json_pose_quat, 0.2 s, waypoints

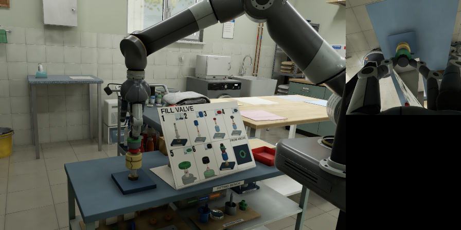R 419 534 980, 0 0 -100, 100 -4 0, 29, tips 0 -28 176, 30 120 161, 0 24 178, -30 119 162. Camera -482 702 1259, 92 -31 -23, -31 -95 5
{"arm": {"position": [0.419, 0.534, 0.980], "rotation": [0.001, 0.721, 0.693, -0.001], "gripper": 0.029, "thumb": [0.000, -0.028, 0.176], "index": [0.030, 0.120, 0.161], "middle": [0.000, 0.024, 0.178], "ring": [-0.030, 0.119, 0.162]}}

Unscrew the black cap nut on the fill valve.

{"arm": {"rotation": [0.000, 0.658, 0.753, 0.003], "gripper": 0.014, "thumb": [0.000, -0.021, 0.174], "index": [0.030, 0.112, 0.167], "middle": [0.000, 0.017, 0.176], "ring": [-0.030, 0.112, 0.167]}}
